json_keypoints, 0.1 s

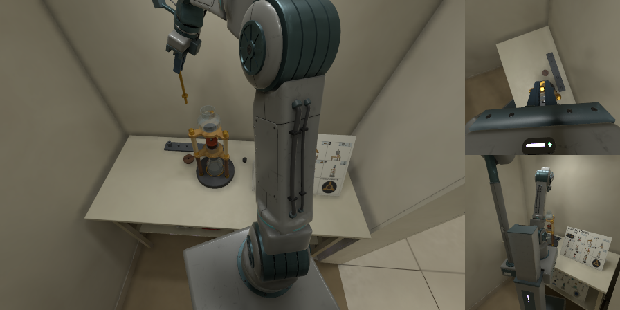R 620 88 548, 25 32 -91, 79 -61 0, 9. Base. Head -19 52. Camera -6 125 861, 58 -21 -79, -33 -94 0
{"arm": {"points": [589.9, 49.4, 657.0, 609.0, 96.9, 547.6, 631.6, 79.6, 547.7]}, "base": [0.0, 0.0, 0.000], "head": [-0.338, 0.903]}

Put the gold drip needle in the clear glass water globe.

{"arm": {"points": [557.6, 12.3, 675.1, 577.7, 58.4, 565.6, 594.2, 47.0, 565.7]}}
